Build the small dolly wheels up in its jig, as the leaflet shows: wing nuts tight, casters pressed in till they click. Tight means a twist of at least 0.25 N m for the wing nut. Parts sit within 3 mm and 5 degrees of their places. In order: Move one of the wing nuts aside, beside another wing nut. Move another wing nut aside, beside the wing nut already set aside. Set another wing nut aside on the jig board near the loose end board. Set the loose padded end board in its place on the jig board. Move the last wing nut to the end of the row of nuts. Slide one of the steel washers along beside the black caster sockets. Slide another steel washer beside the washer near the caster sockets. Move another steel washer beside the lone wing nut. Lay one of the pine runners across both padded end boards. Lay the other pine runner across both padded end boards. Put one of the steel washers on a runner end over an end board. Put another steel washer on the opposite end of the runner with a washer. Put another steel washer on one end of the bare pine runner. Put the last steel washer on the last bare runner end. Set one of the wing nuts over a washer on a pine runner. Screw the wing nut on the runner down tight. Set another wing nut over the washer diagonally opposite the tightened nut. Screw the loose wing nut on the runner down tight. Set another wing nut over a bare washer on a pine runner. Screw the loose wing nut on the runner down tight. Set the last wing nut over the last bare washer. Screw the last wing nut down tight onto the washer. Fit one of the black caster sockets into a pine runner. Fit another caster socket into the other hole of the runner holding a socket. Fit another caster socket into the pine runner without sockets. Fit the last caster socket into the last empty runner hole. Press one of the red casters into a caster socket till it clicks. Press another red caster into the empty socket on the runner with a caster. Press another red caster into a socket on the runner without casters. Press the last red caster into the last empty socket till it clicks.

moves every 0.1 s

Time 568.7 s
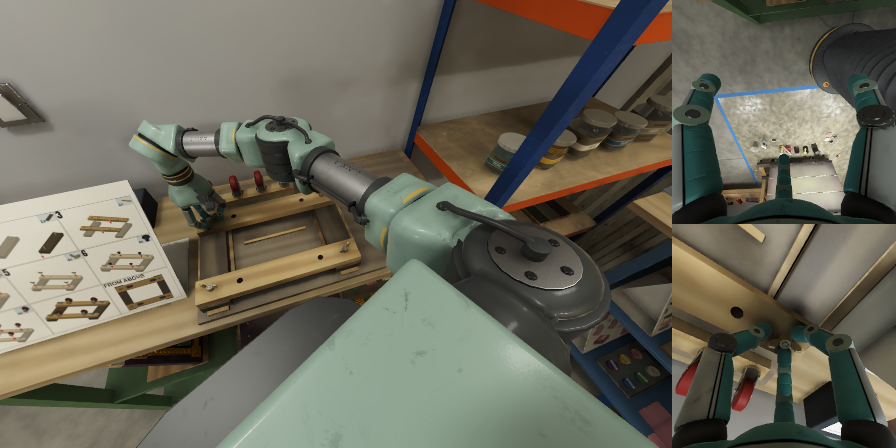C552 R415635354501600501405501468025t500476649i516509646m484510647e483567337 L375583221500600500574500567142t500582647i571459647m429459647e392507154 E458552

Rt500508497
Rm501498499
hold
Rt500499500i500501500
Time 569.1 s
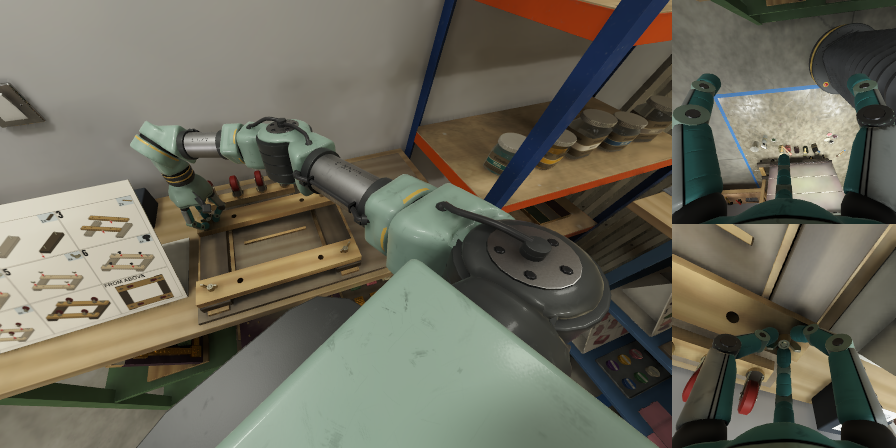C552 R415636354500600500403501474019t500484646i516508646m484509646e483568337 L375583221500600500574500567142t500582647i571459647m429459647e392507154 E458552

Rm501499500
R502500499499504500500
R501500499500509500500i500502501
R501500499500511500500
R502500499500508500500
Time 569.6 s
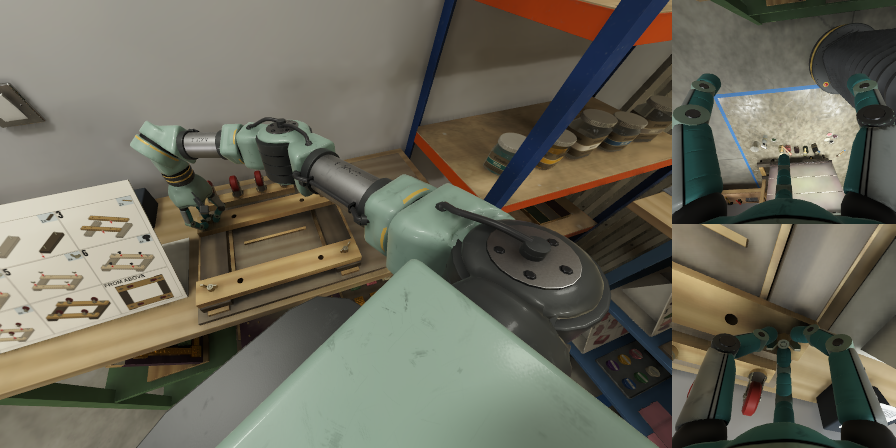C552 R415636354500600500402500481019t500482646i515509646m485509646e483568337 L375583221500600500574500567142t500582647i571459647m429459647e392507154 E458552

hold
Ri501502501
hold
Ri502502501m500500501
Rt500491501i510507501m492504501
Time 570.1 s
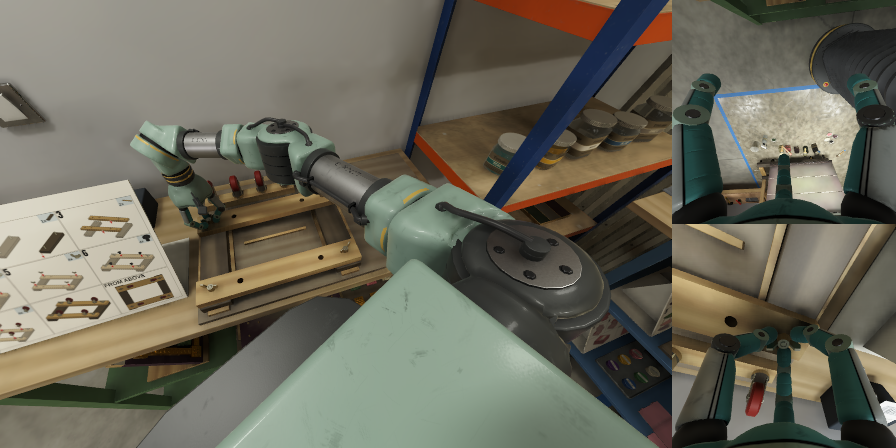C552 R415636354500600500401500484020t500482646i515509646m485509646e483568337 L375583221500600500574500567142t500582647i571459647m429459647e392507154 E458552

Rt500490500i513508500m489506500
Rt500491500i513508500m487507500
Rt500494500i510506500m490506500
Rm492504501
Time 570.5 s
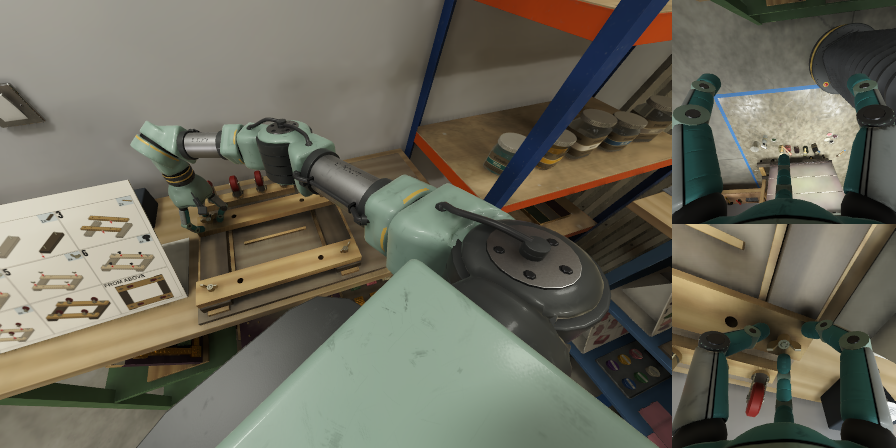C552 R415636354500600500401500484044t500472646i527516646m474515646e483568337 L375583221500600500574500567142t500582647i571459647m429459647e392507154 E458552

Rt500501500i502501500m499501500
Rt500514495i483490494m517490494
Rt500529486i464479480m536480479
Rt500538474i454473461m545474460
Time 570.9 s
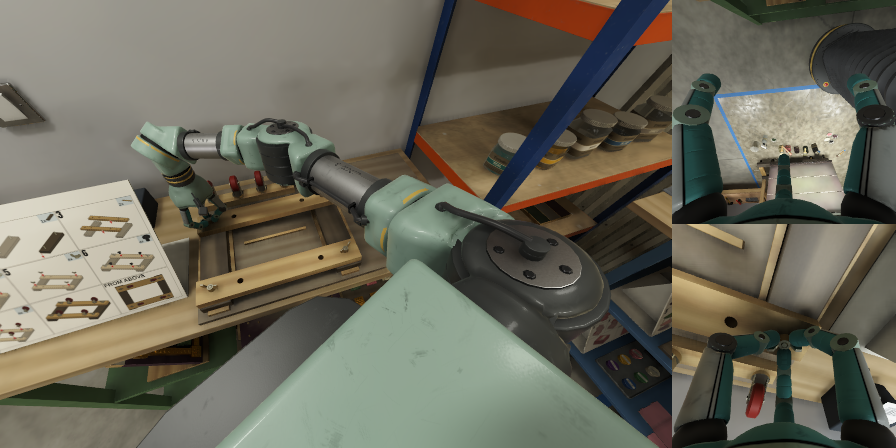C552 R415636354500600500401500484009t500488640i510506639m487507641e483569336 L375583221500600500574500567142t500582647i571459647m429459647e392507154 E458552

Rt500486505i511506506m489506505
Rt500479508i518511509m485509507
Rt500473511i522514510m482512509
R502500500t500487504i512508504m489507504
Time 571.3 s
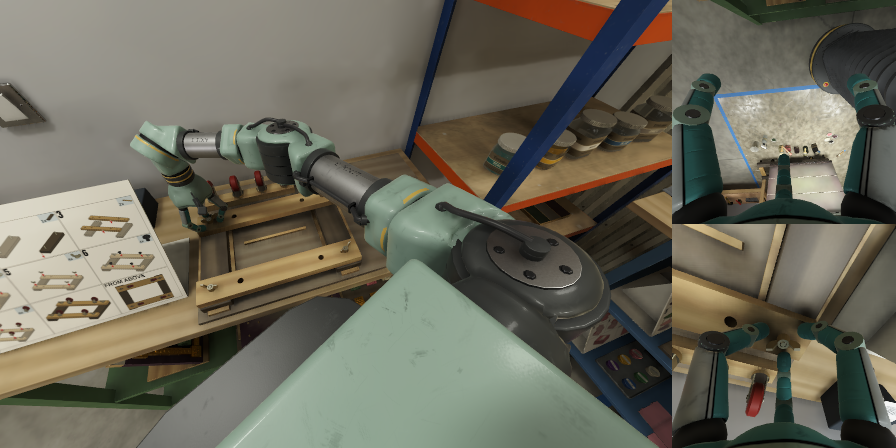C552 R415635354500600500401500485042t500470647i525514647m475514647e483568337 L375583221500600500574500567142t500582647i571459647m429459647e392507154 E458552

Rt500496501i504503501
Rm498501500
Rt500501500i499500500
Rm499500501
Rt500502500
Ri498499500
Rt500503499i497499500
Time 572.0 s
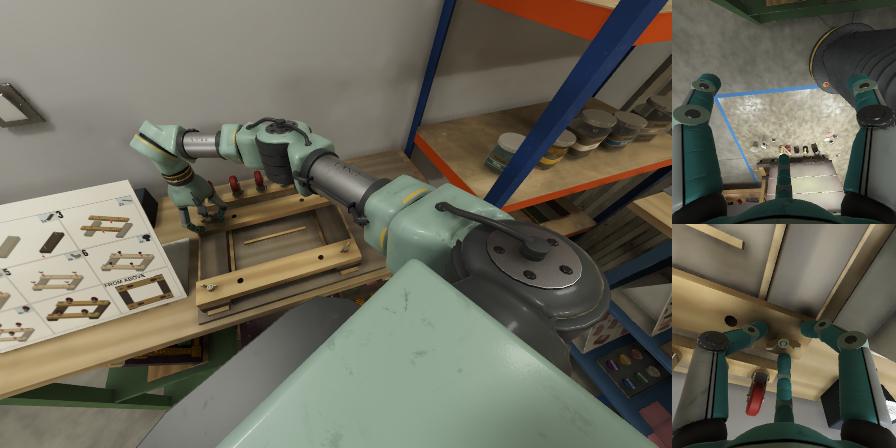C552 R415635354500600500401500485043t500470647i526515647m475515647e483568337 L375583221500600500574500567142t500582647i571459647m429459647e392507154 E458552

R502496500m499500500
R503488499
R503483500500496500500t500506500i495497500m508495500
R503484500500487500500t500510500i495497500m510494500
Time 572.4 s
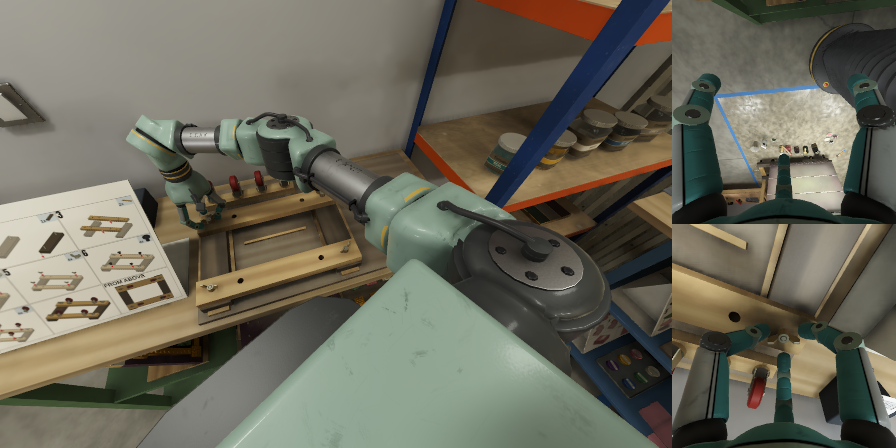C552 R415632354500600500402500482035t500475647i522513647m477513647e484566337 L375583221500600500574500567142t500582647i571459647m429459647e392507154 E458552

R504490500500475500500t500505500i495497499m505497499
R504495501500461500500t500505500i495497500m505498499
R505498501500451500500t500504498i493496497m507496497e499498500
R505499502500444500500t500516492i480488488m521488488e500498500
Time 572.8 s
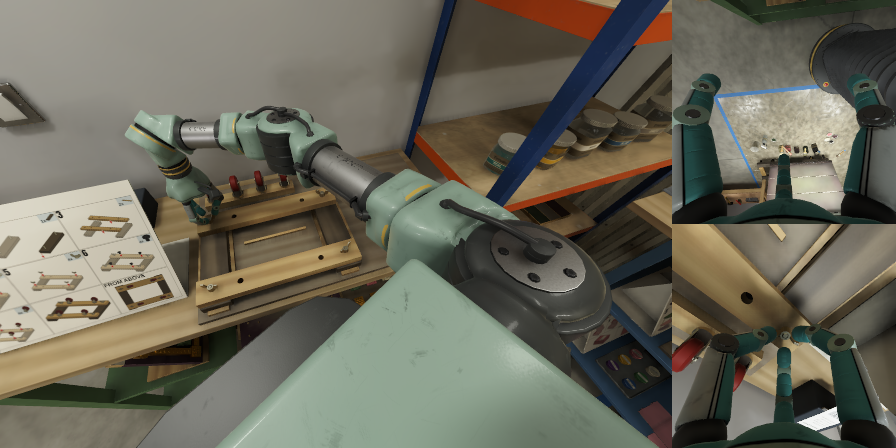C552 R416631354500600500421501439018t500483645i515509645m486508645e484564338 L375583220500600500574500567142t500582647i571459647m429459647e392507154 E458552

R505499502499441500500t500505498i494496497m505497497e500499499
R505498502499439500500t500512495i486492492m513492492
R505498501500439500500t500492504i509506506m490506506
R505498501500439500500t500492504
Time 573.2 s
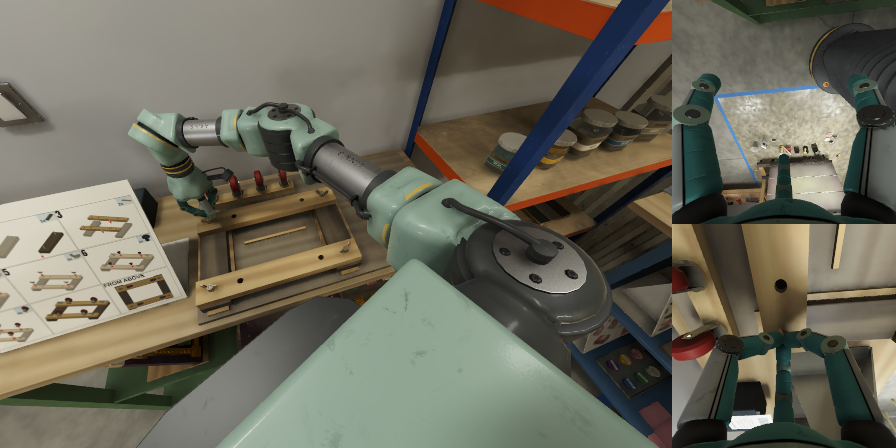C552 R417631355501600500473500404001t500490643i507503641m493503641e485563339 L375583220500600500574500567142t500582647i571459647m429459647e392507153 E458552

R505498501500441501500
R505499502499446500500
R505501502500456500500
R504504501500469500500
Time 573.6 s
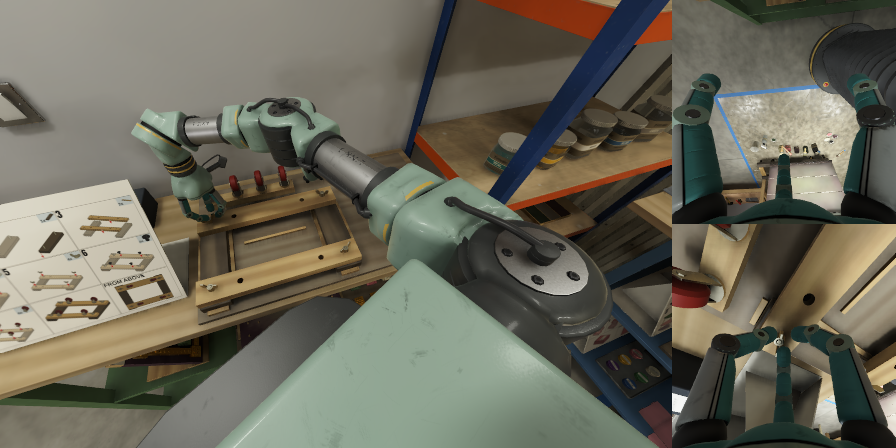C552 R418631356501600500537500407020t500482646i516509646m484509646e486561340 L375583220500600500574500567142t500582647i571459647m429459647e392507154 E458552

R503508500500481501500
R503513500
R502513499500508500500
R503511498500529499500
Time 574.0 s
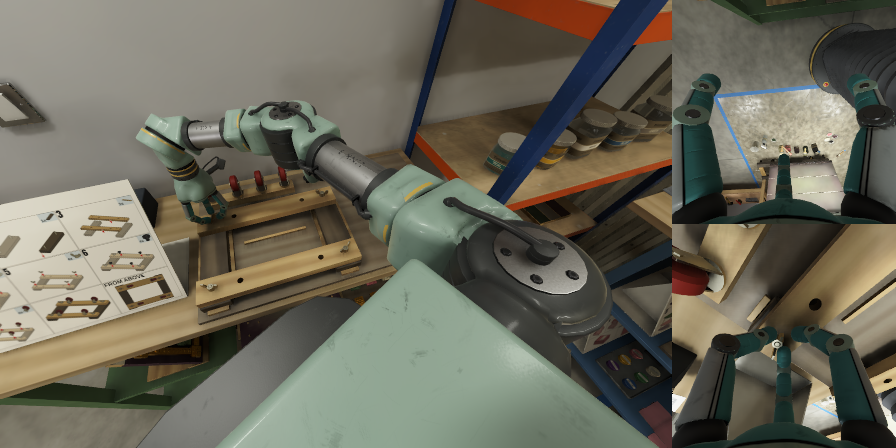C552 R418633356500600500551500414019t500482646i516509646m486508645e486562340 L375583221500600500574500567142t500582647i571459647m429459647e392507154 E458552

R503510498500543499500
R503509498500546499500m496502504
R502508499501543499500m494502505
R502508499501540499500m492502506
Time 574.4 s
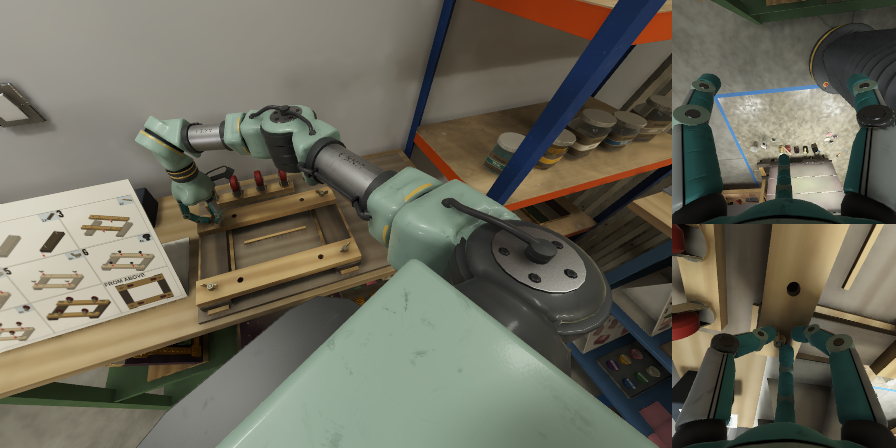C552 R417634355499600500498500400017t500481647i516509646m492510643e486564340 L375583221500600500574500567142t500582647i571459647m429459647e392507155 E458552

R503508499500534499500m490501506
R503508500500526499500m487502507
R504508500500517498500m485502507
Rt500503499m483501507
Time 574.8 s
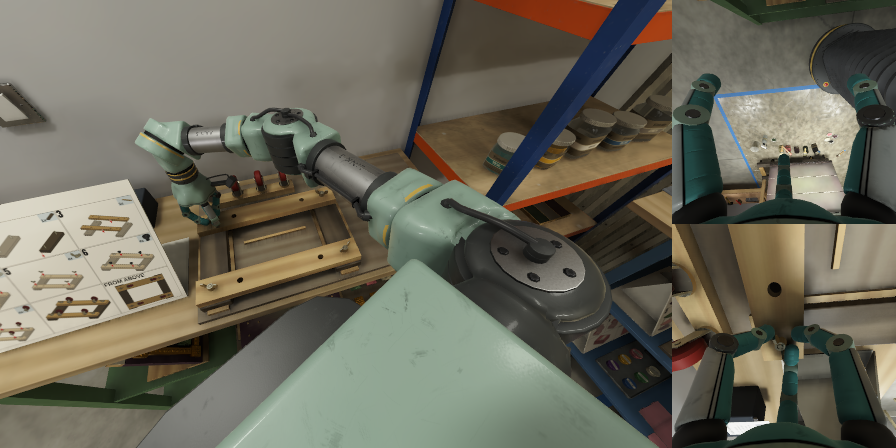C552 R417634354500600500470500404022t500479648i516509646m493516645e486565340 L375583221500600500574500567142t500582647i571459647m429459647e392507155 E458552

R502505501500504499500t500504499m481497506
Rt500505498m481496505
Rm480495505
Rt500506498m479494505
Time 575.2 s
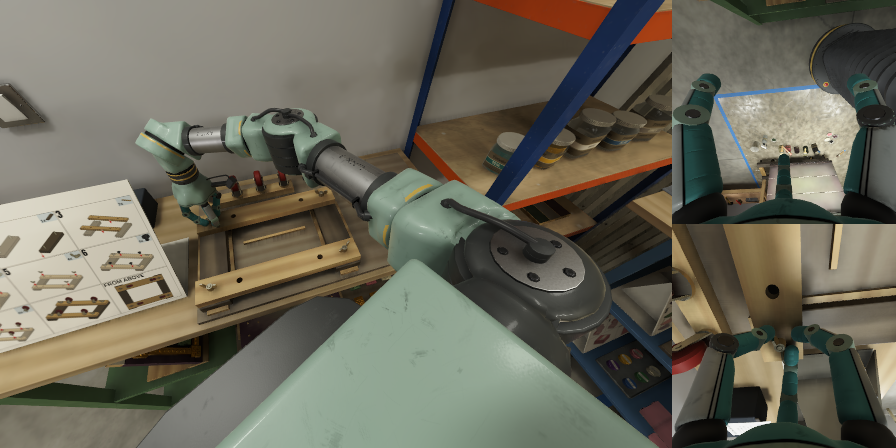C552 R417634354499600500470499405022t500479647i516509646m491516646e485565340 L375583221500600500574500567142t500582647i571459647m429459647e391507155 E458552

R500505501500509499500m478493504
R499505500500521499500t500506498m477492504
R498505500500532499500t500507498m477491504
R497504501501537498500m476491503
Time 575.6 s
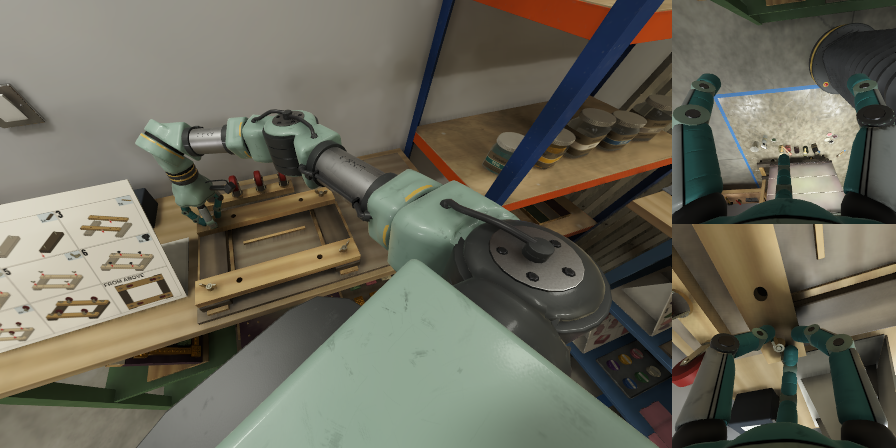C552 R416634354499600499448499414022t500480648i516509646m491516646e485566340 L375583221500600500574500567142t500582647i571459647m429459647e391507155 E458552

R497504502501533498500t500507497m475490503
R498504504501525498500t500508497m473489504
R499504505501515499500t500509496m471489504
Rm469489505
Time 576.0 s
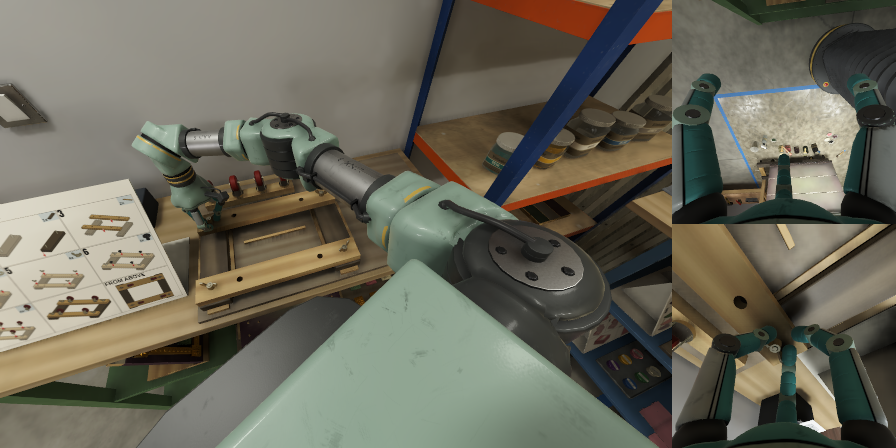C552 R416635352500600499429499430016t500484646i516509646m491512645e484567340 L375583221500600500574500567142t500582647i571459647m429459647e391507156 E458552

R500504509t500507496m469490504
Rm467491504
Rt500499500m466491504
Rt500496502m464491505
R503503508t500494503m463491505
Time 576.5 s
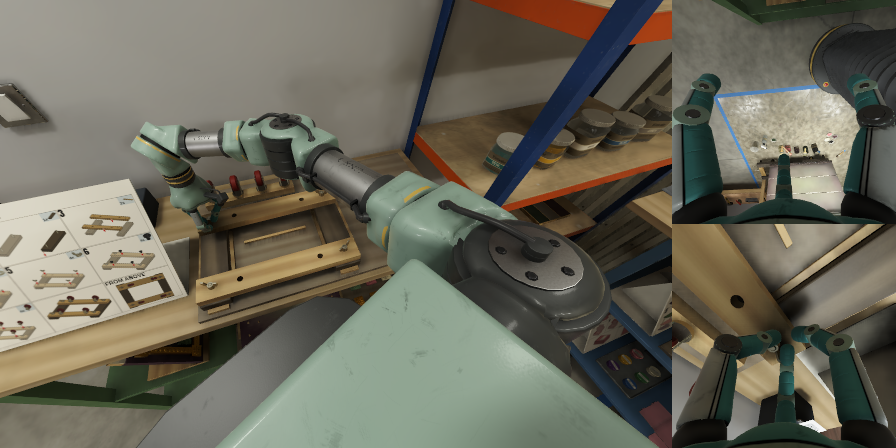C552 R416635352500600499428499430013t500488644i516509646m491510644e484567340 L375583222500600500574500567142t500582647i571459647m429459647e391507156 E458552

R506502505t500494503m461491504
R507497504t500488502i507504500m453495502
R506489506500501499500t500491500m454497500
R503484509500494500500t500494500m456498499
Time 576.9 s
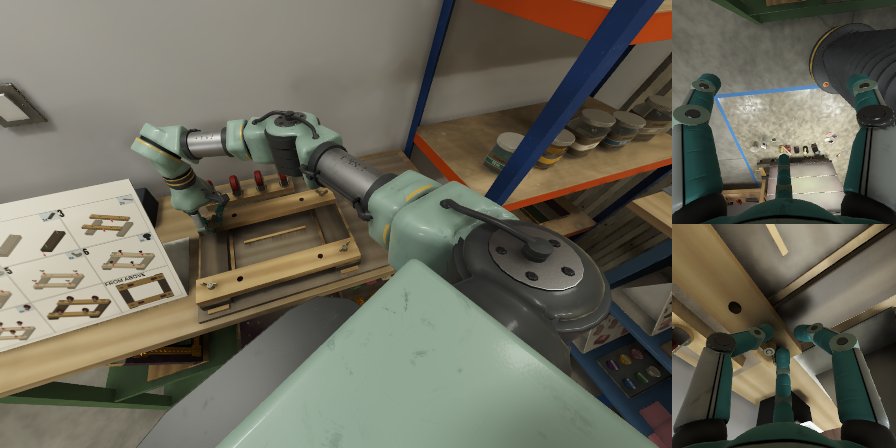C552 R418634350501600499429500430031t500476647i520512646m479510647e487566341 L375583222500600500574500567142t500582647i571459647m429459647e391507156 E458552

R500484511501483500500m460497498
R500491512501469500500m469493497
R500496505500454500500m507498499
R499496503500444500500m528502501
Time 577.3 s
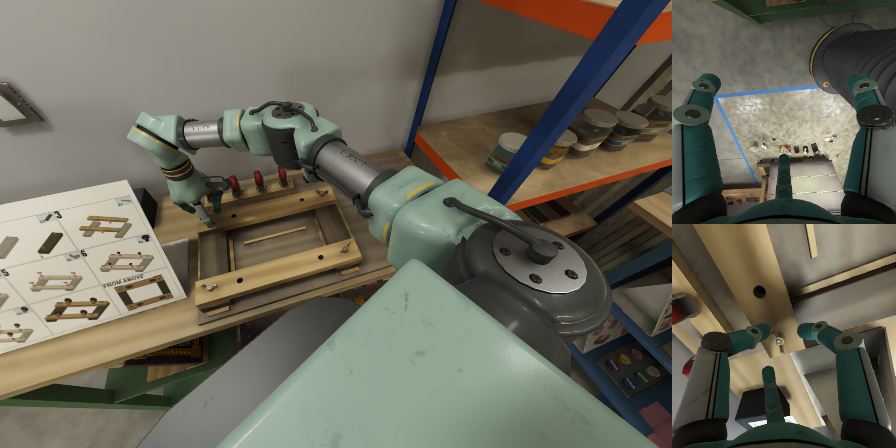C552 R418631353501600500455500411056t500474647i523513646m444507646e487562340 L375583221500600500574500567142t500582647i571459647m429459647e392507153 E458552

R499496503500439501500m530502500
R499497504500439500500m520501499
R499498506500441500500m512503499
R499498505500449500500m506503500
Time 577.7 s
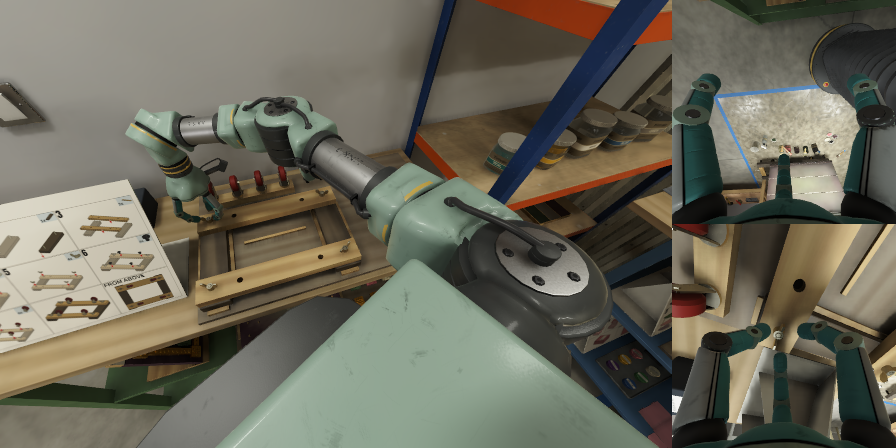C552 R416630355501600500526500404037t500474647i523513646m474510647e484560339 L375583220500600500574500567142t500582647i571459647m429459647e392507154 E458552

R500499504500460501500
R501499502500474501500
R502498501500486500500
R502498500
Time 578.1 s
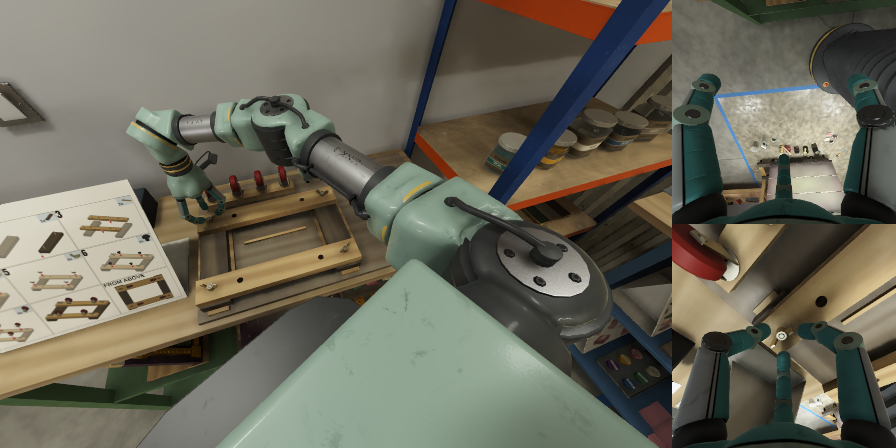C552 R416630356500600500561500421036t500474647i523513646m477513647e484559338 L375583220500600500574500567142t500582647i571459647m429459647e392507153 E458552

R502498499
hold
hold
R503497499500508500500t500505500i496498500m505498500
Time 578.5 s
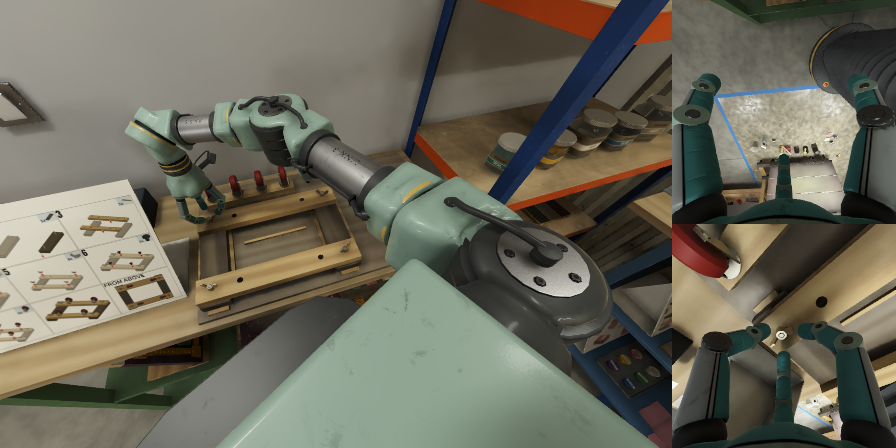C552 R416630356501600500562500421036t500474647i523513646m477513647e484559338 L375583220500600500574500567142t500582647i571459647m429459647e392507154 E458552

R504496498500517501500
R504496496500528501500t500505500i496498500m505497500e504506502
R505497495500533501500t500504500i496498500m504498500
R504502494499530500500t500505498i495497498m506496497
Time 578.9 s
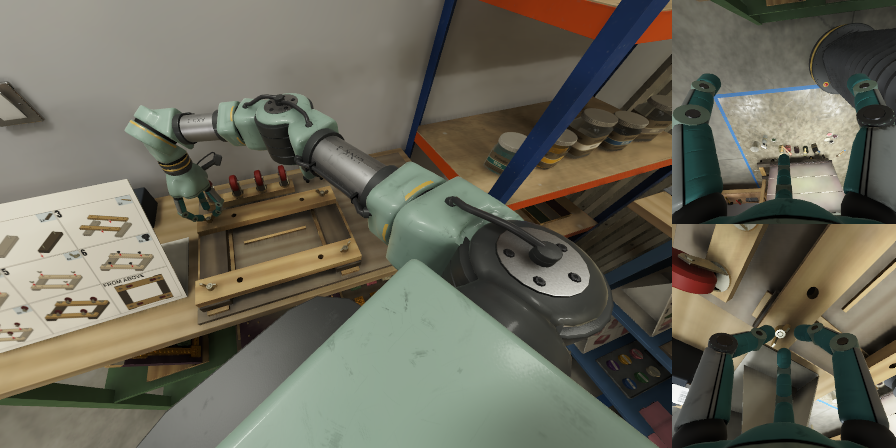C552 R416629355500600500543500410026t500479647i519511646m482510647e485560339 L375583220500600500574500567142t500582647i571459647m429459647e392507153 E458552

R504506496500522500500t500517492i480488489m521488488
R503512497500512500500t500504499i495497498m506497498
R502514498500508500500t500510496i487493493m513493493
R501510499500522500500t500491504i508505505m490506505
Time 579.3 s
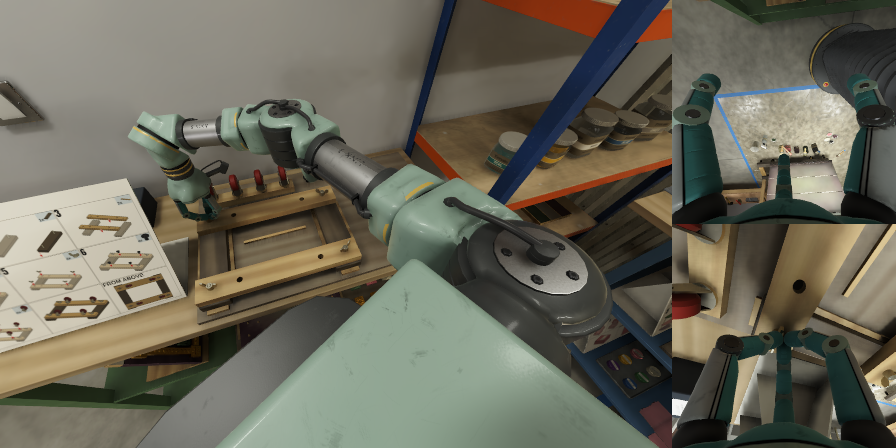C552 R417631354500600500518500402001t500491642i508504642m494504642e486562340 L375582220500600500574500567142t500582647i571459647m429459647e392507154 E458552

R501508497499540500500t500489505
R502506496499548500500t500487506
R502504497499547500500t500490504
R500499497500541500500m498501501
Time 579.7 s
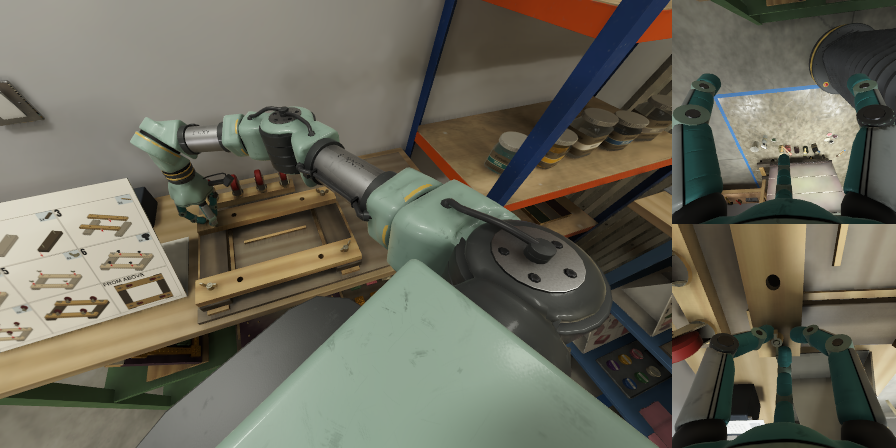C552 R416633353500600500469500405021t500478648i515508646m486510646e486564339 L376582221500600500574500567142t500582647i571459647m429459647e393507154 E458552

R500498498500538500500t500499501
R500498498500531500500t500502500
R500499499500523500500t500505498m496497501
R500499499500513500500t500508497m494494501
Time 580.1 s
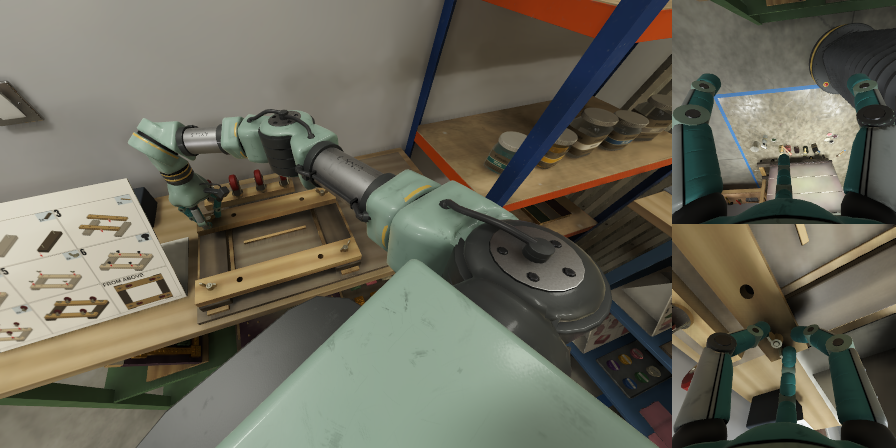C552 R416633352500600500435500424026t500472650i515509646m489514646e485565338 L375582220500600500574500567142t500582647i571459647m429459647e392507154 E458552

Rt500510497m493493502
R501498500t500512496m492492502
Rt500513496m491491502
Rt500515495m490490502
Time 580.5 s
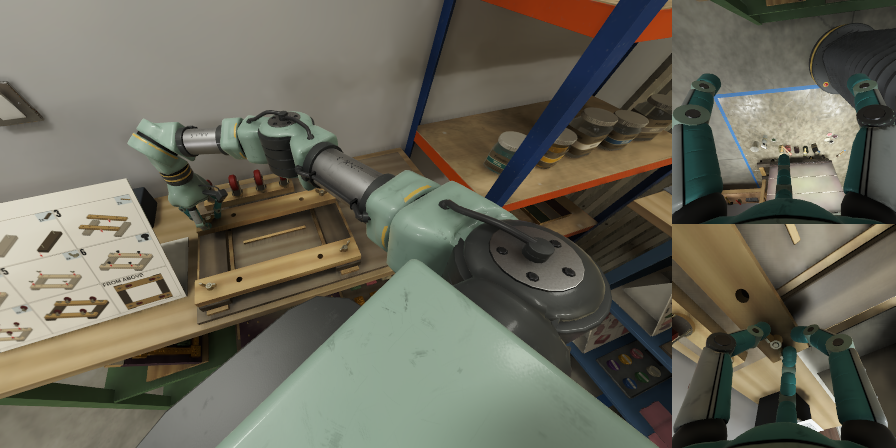C552 R415634352500600499431500427026t500473649i515509646m488515646e484566338 L375582221500600500574500567142t500582647i571459647m429459647e392507154 E458552

R500498501500497500500t500516494m490489501
R501499502500486500500t500517494
R501500502501473500500t500518493m489488501
R502500503501464500500t500519492m490487500
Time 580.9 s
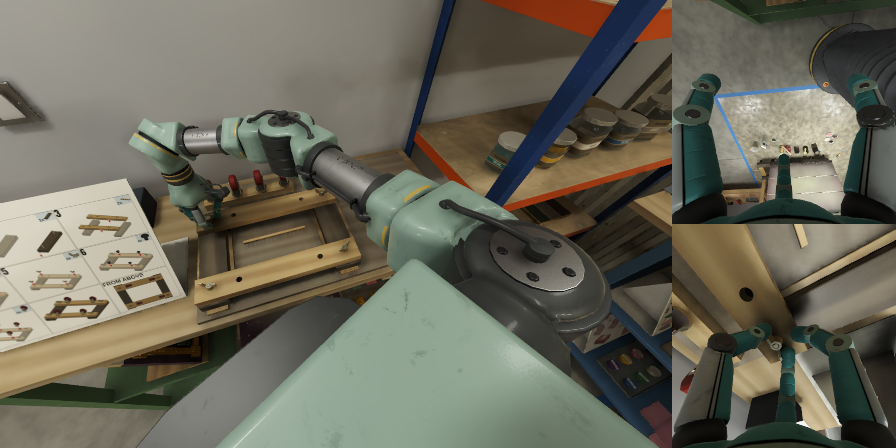C552 R416634352500600499441499419025t500476649i515509646m486514647e484565339 L375582221500600500574500567142t500582647i571459647m429459647e392507154 E458552

R501499503501460501500t500519491m492488500
R501498502500462501500t500519492m492487500
R501498501500466500500t500510496i497499501m499491500
R502498499500477500500t500509496i489494495m511492494
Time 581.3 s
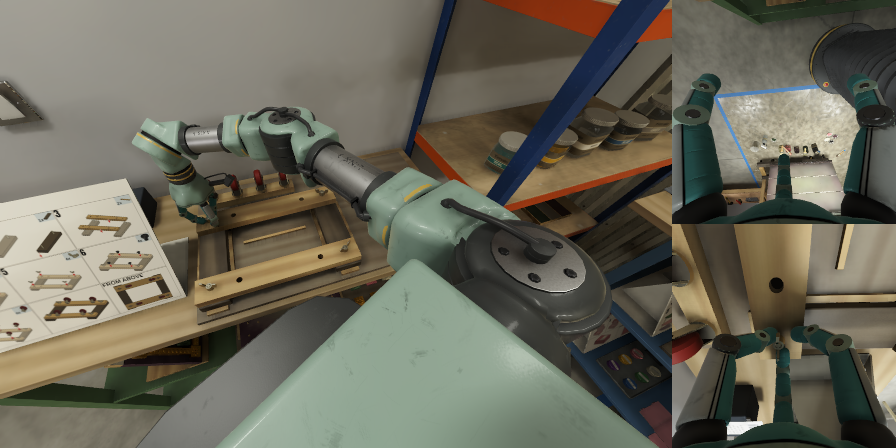C552 R416634353500600500482500402019t500484646i515509647m482508647e485564339 L375582220500600500574500567142t500582647i571459647m429459647e392507153 E458552

Rt500523485i470482476m533483475
Rt500535472i460477454m544477453
R502498498500501500500t500536471i470482465m542476453
R501497498500510500500t500533476i472485471m529478468
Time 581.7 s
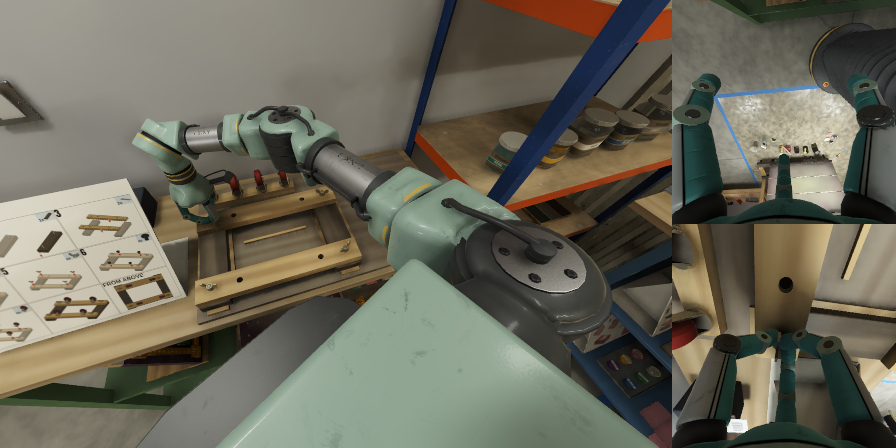C552 R417634353500600500493500400000t500486644i503500639m498507640e486564339 L375582220500600500574500567142t500582647i571459647m429459647e393507153 E458552

R500497498500521500500t500535473i469484466m529477464
R500498497500529500500
R500498497500530500500t500534474i468485467m526477467
R501498496500522500500t500533475i469486468m524478469
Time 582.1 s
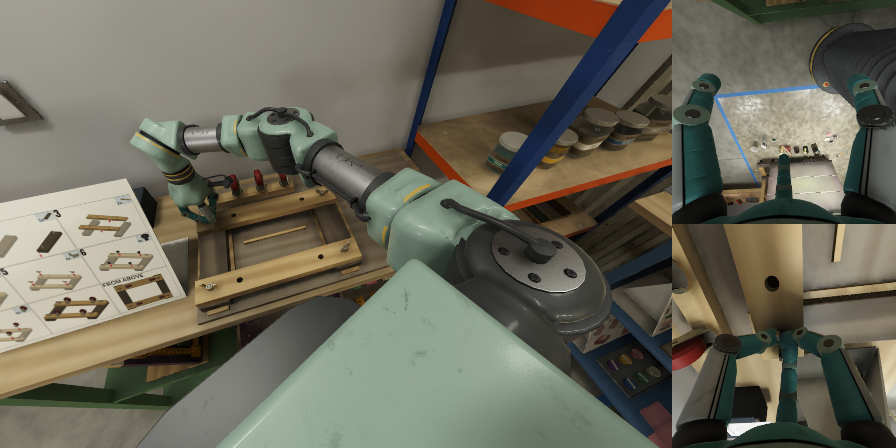C552 R416634353500600500470500405002t500486644i506499640m502507639e485564338 L375582220500600500574500567142t500582647i571459647m429459647e393507153 E458552

Rt500533476i469487470m523478471
Rt500531477i469488471m520480474
Rt500530479i469489473m518481477
Rt500529481i470490475m517482479
R503498497500502500500t500528482i471491476m516482480
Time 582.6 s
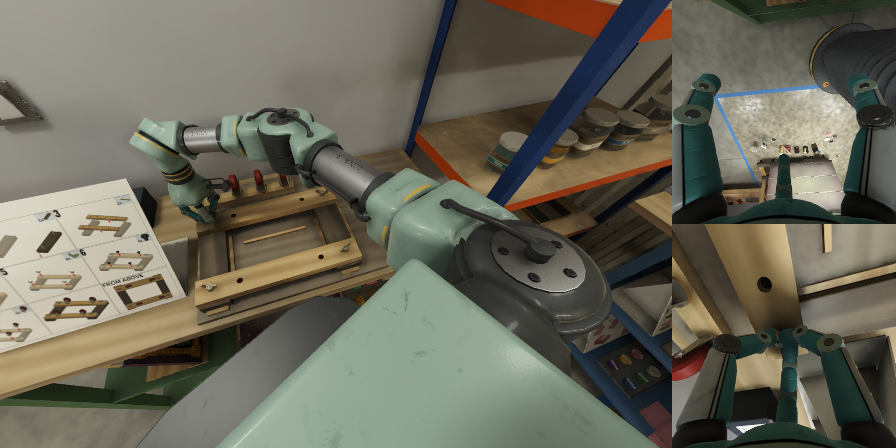C552 R416634353500600500457500410004t500486645i508497641m504506638e485564338 L376582220500600500574500567142t500582647i571459647m429459647e393507153 E458552

R502499497500510500500
R501499496500517500500t500527483i472492478m515483482
R501499496500516500500t500525483i473493479m513483483
R502499496t500525484i473494480m511484485
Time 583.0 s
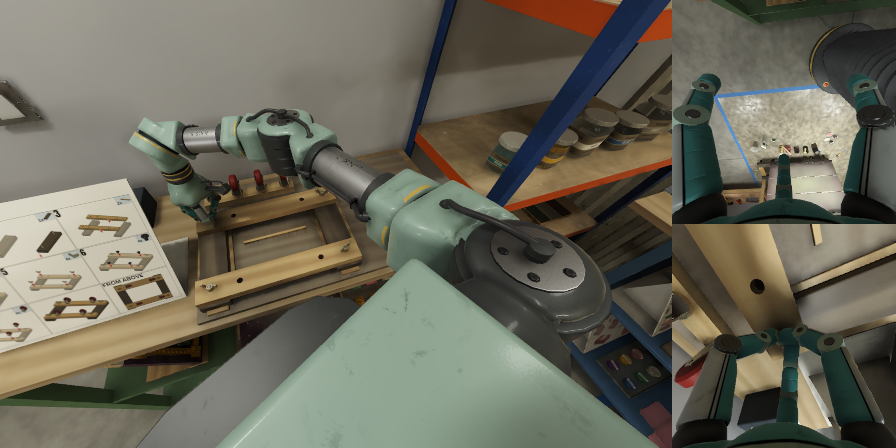C552 R415634353499600500444500417006t500485645i509497641m505507638e485565338 L376582220500600500574500567142t500582647i571459647m429459647e393507153 E458552

Rt500524485i474495481m510484487
Rt500523486i474495482m509485488
Ri474496483
R503499496500500499500t500517491i482494488m506489492
R503499496500491499500t500506497i493499496m502496497
R504499496500484500500t500499500i501500500m499500500
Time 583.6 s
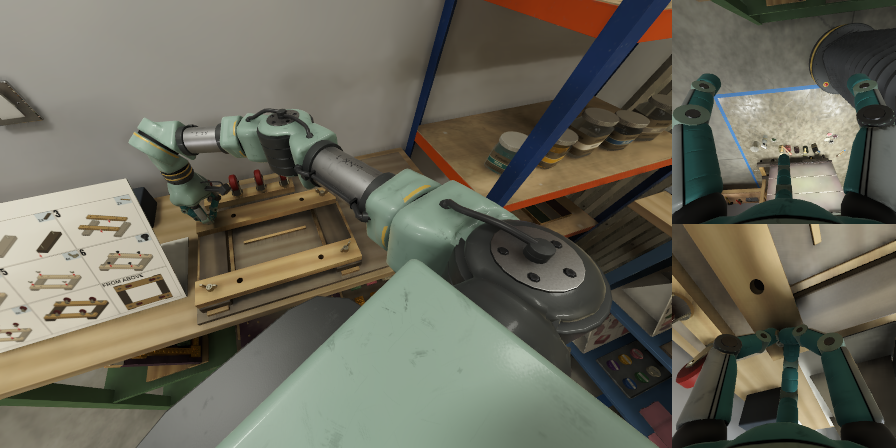C552 R415634353500600500446500416006t500485645i509497641m505507638e485565338 L376582220500600500574500567142t500582647i571459647m429459647e393507153 E458552

R504499496499485500500t500498500i502501500m498501500
R504499497499489500500t500497499i503503500m498501500
R505499499500482500500t500497499i504503500m497502500
R505499501500470500500t500495500i507507504m487504505
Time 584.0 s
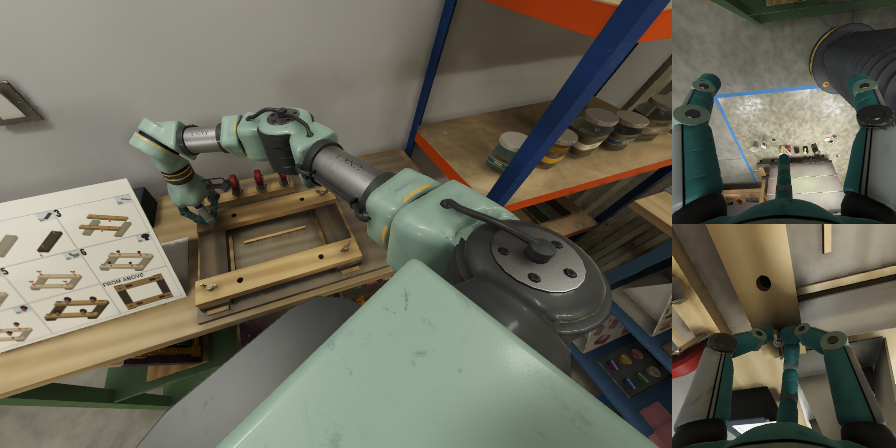C552 R416634353500600499459499409011t500481646i511497641m503509638e485564338 L376582220500600500574500567142t500582647i571459647m429459647e393507153 E458552

R505499502500464500500t500495501i507510505m484503507
R503497502500468500500i505510504m483501506
R502488501500479500500t500500501i503507503m488500504
R503476500i502504501
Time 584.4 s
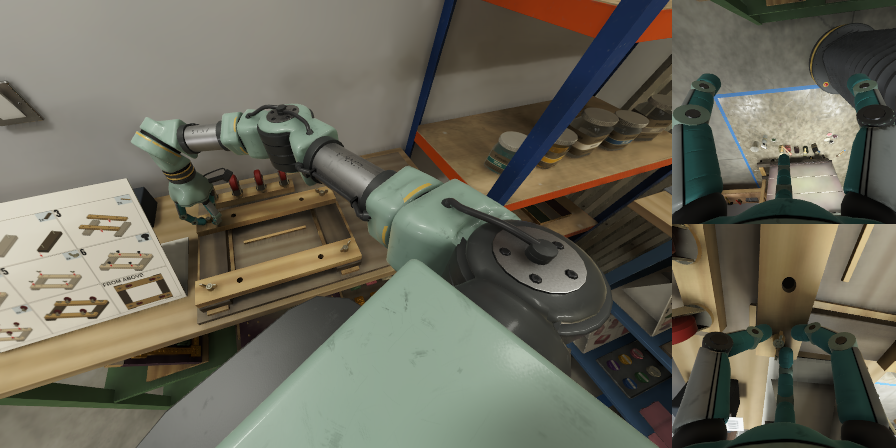C552 R416633353500600500499500400026t500476646i518509646m484511645e485563339 L375582220500600500574500567142t500582647i571459647m429459647e392507153 E458552

R507461499500496500500i502503501m496501501
R514451497500497500500
R531450493500493500500e531473522
R548456489500487500500m499500500e547476528 Le497498504
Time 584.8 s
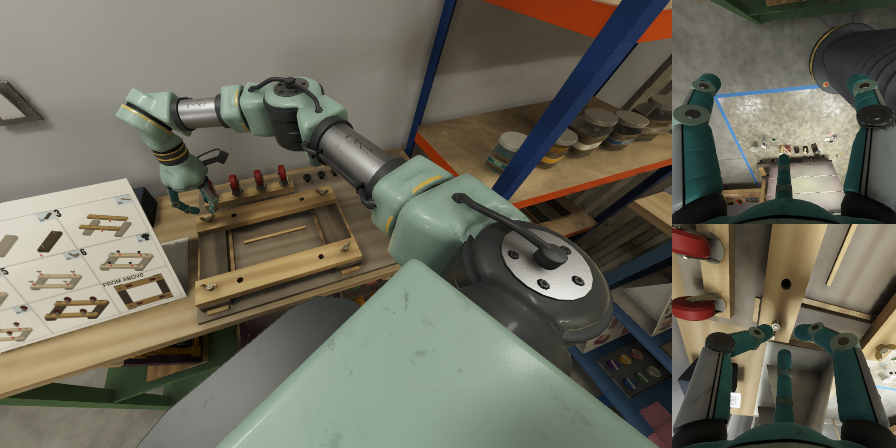C552 R420619353500600500505500400030t500477647i520511646m481512646e491553343 L376582220500600500574500567142t500582647i571459647m429459647e393507154 E458552

R564473486500483500500
R572490484500480500500
R576505482499479500500
R576511482499478500500
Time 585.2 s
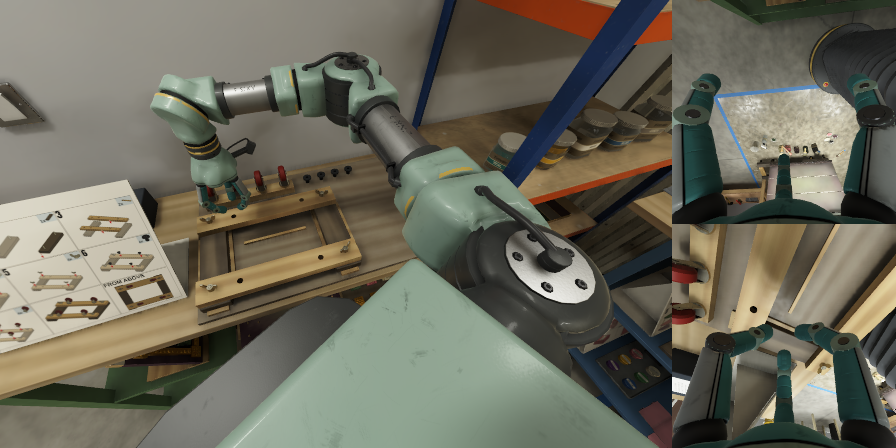C552 R443613347499600501527501404030t500477647i520511646m480512646e514550354 L375583220500600500574500567142t500582647i571459647m429459647e392507153 E458552

R576515482499478499500
R576516482499479499500
R576516482499479499500
R576516481499479499500
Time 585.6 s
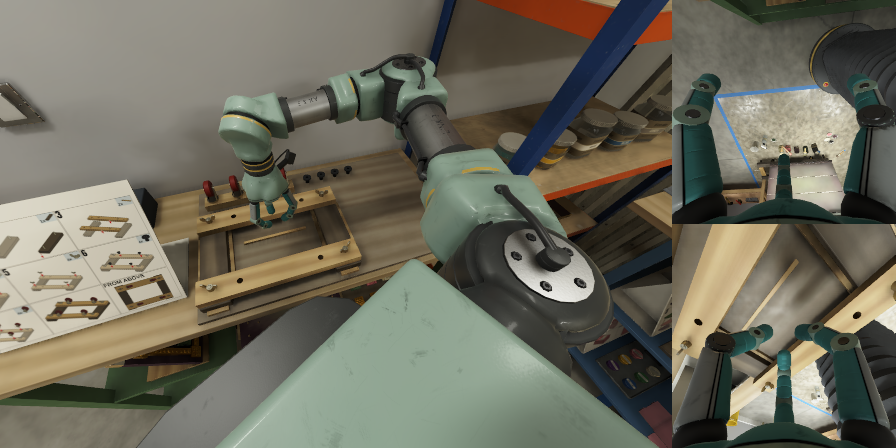C552 R469619341500600500551500414030t500477647i520511646m480512646e538552358 L375583220500600500574500567142t500582647i571459647m429459647e392507153 E458552

R576515482500478500500
R575515482500479500500
R572514483500480500500
R566513483499482499500
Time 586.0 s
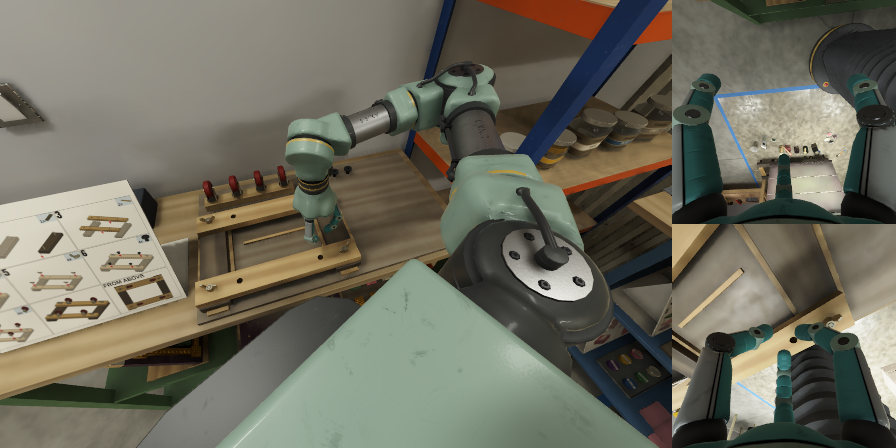C552 R495624335499600500572501430030t500477647i520511646m480512646e562554356 L375583220500600500574500567142t500582647i571459647m429459647e391507154 E458552

R553510487500485499500
R538507490500489500500
R522504494500493500500
hold
